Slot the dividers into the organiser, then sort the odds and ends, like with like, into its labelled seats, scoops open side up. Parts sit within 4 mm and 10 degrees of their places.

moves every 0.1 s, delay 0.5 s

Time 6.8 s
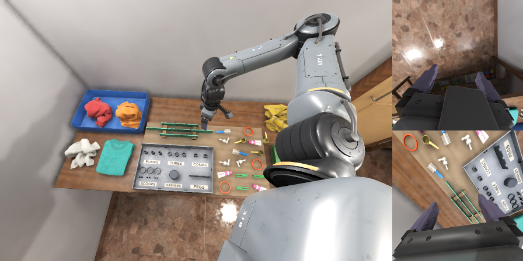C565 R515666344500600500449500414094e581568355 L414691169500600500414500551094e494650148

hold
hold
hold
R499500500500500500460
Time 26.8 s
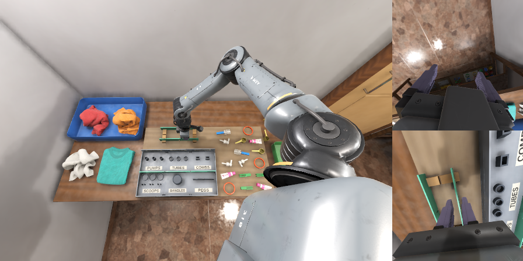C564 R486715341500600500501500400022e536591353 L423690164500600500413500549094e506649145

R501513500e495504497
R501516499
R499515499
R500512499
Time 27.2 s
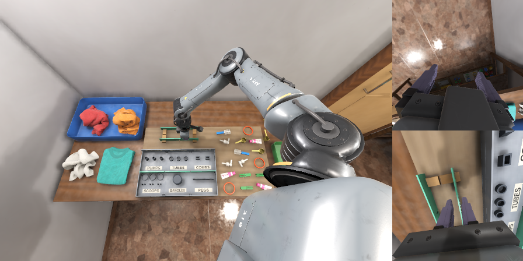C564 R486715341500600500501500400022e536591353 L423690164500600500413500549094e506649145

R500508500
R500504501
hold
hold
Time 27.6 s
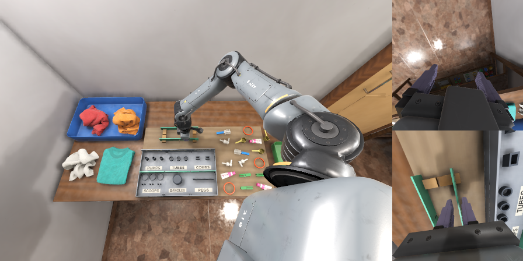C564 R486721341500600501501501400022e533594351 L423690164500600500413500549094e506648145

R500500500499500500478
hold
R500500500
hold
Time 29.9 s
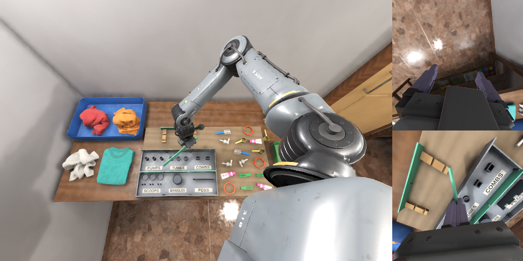C564 R490702318500600499577499436003e534584354 L423690164500600500413500548094e506649145

R501514496500492500500
R500509500
R500503500500499500500
hold
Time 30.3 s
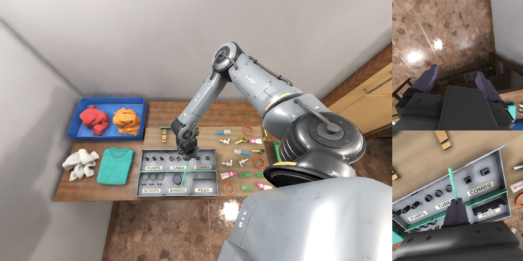C564 R493704303500600498599500488003e528588351 L423690164500600500413500548094e506649145

hold
R500503500
R500507500
R500508499
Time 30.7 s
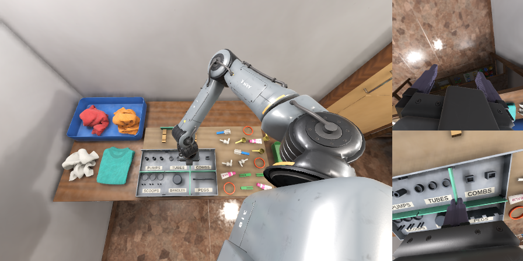C564 R493709301500600498600500501003e526590349 L423690164500600500413500549094e506648145

R500507500
R500507501
R500507502
R500507501
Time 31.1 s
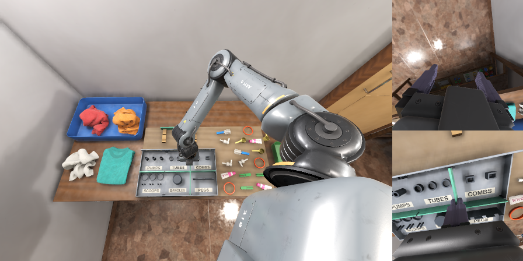C564 R494710301500600498600500501003e526591349 L423690164500600500413500549094e506648145

R500508501e503508498
R500508500e506510498
R500507500e505509498
R500504500502500501500
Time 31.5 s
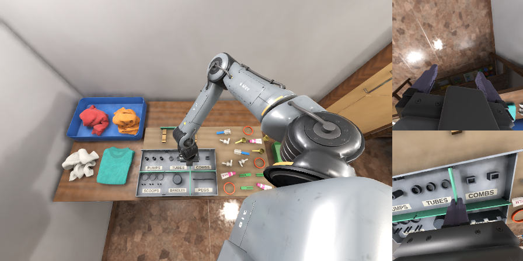C564 R494713301500600498600500501003e526593348 L423690164500600500413500549094e506648145

R500502500503500501500
R500501500502500500500
hold
hold
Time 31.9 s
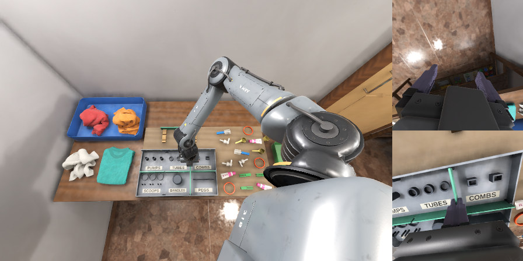C564 R494717302500600498600500501003e527597347 L423690164500600500413500549094e506648145

hold
hold
R500500500499500499500
R500503500
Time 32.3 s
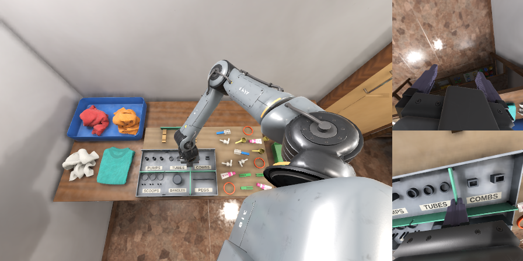C564 R493718302499600501600501501003e527598347 L423690164500600500413500548094e506649145

R500506500
hold
hold
hold
R500499500
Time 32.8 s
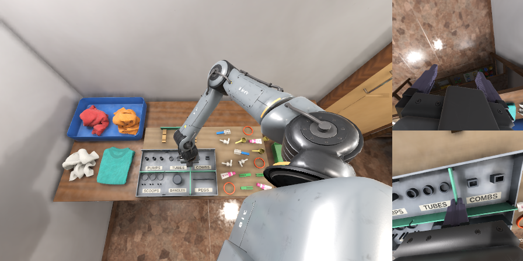C564 R493718302500600500600500501003e526598347 L423690164500600500413500549094e506648145

R500496500502500501500
hold
hold
hold
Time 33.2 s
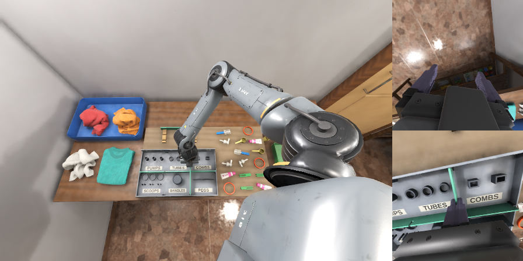C564 R493719302500600499600500501003e527598346 L423690164500600500413500549094e506649145

hold
hold
R501500501500500499500
R501503501
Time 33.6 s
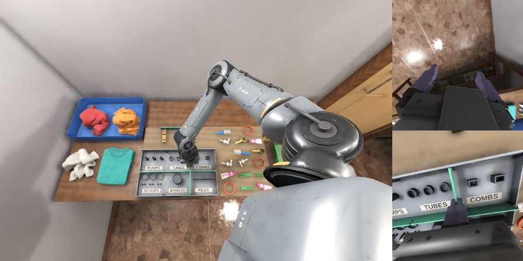C564 R493718302499600501600501501003e527598347 L423690164500600500413500549094e506648145

R500505500
R500504500
R500502500500500500500
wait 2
R500502500
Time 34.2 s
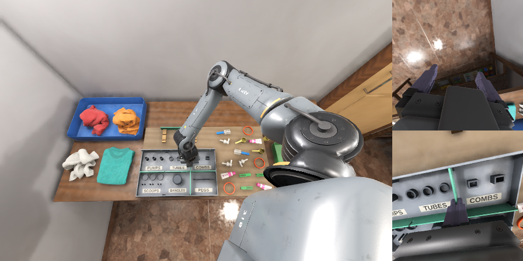C564 R493719302500600501600500501003e526598346 L423690164500600500413500549094e506648145

R500504500499500501500
R500505500
R500506501
R500506500
R500506500500500500514
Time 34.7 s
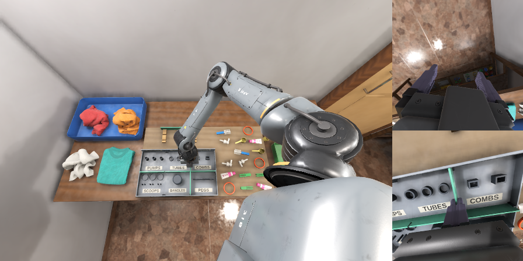C564 R493719302500600501600500501003e526599346 L423690164500600500413500549094e506649145

hold
hold
hold
hold
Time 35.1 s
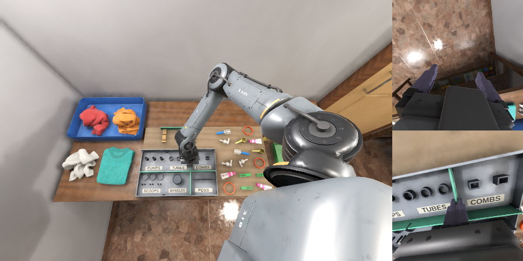C564 R493722302500600500600500501003e527600346 L423690164500600500413500549094e506649145

hold
hold
hold
R500490500
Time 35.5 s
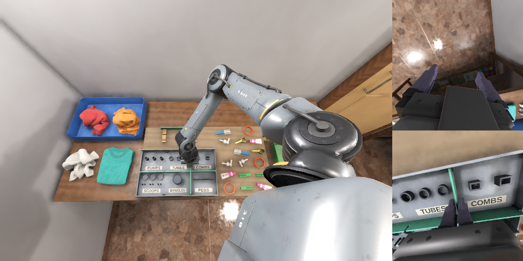C564 R494723302500600500600500501017e527601345 L423690164500600500413500549094e506649145

R500480502500502500500
R498476512500509500500
R497477524500517500505
R496483537500526499500e518485512
R494490547500533499500e519487511
R493494552500537500500e520490509
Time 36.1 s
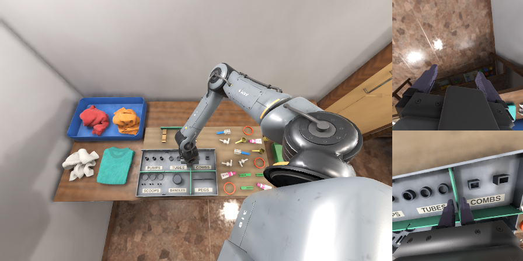C564 R494719302499600500600501500017e528598347 L423690164500600500413500549094e506648146

R494496553500537500500
R494498553500536500500
R493499553500536500500
R494500550500536500500
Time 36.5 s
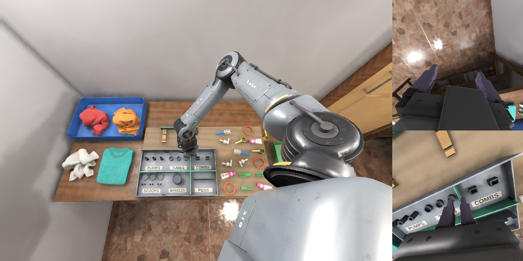C564 R491711317500600500593500463022e536592352 L423690164499600500413500548094e506649145

R494501546500536500500
R495503539500535500500
R496506531500531500500
R498510519501520500500e493505497
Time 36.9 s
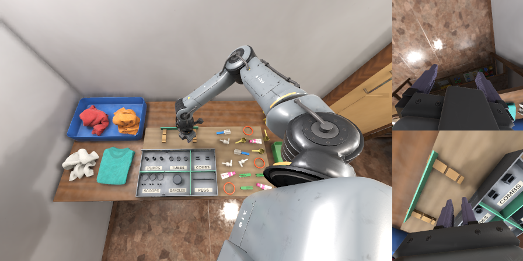C564 R489710341500600500558500419022e542590354 L423690164500600500413500549094e506648145

R499512508501509500500
R499508503500503500500
hold
hold
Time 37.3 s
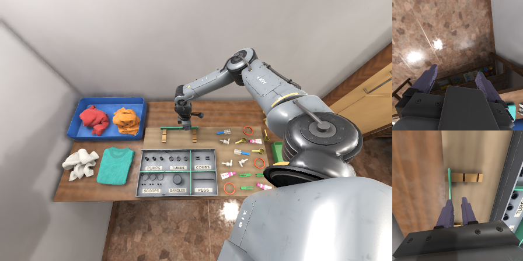C564 R487711359500600499510499400022e543593353 L423690164500600500413500549094e506648145

hold
R500507500
R500514500
R500517499
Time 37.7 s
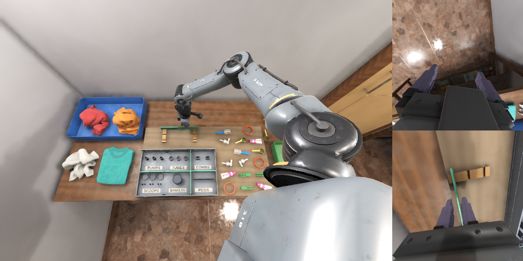C564 R486714361500600500501500400022e540594352 L423690164500600500413500549094e506648145

R500516499
R500512500
R500508500
R500504500
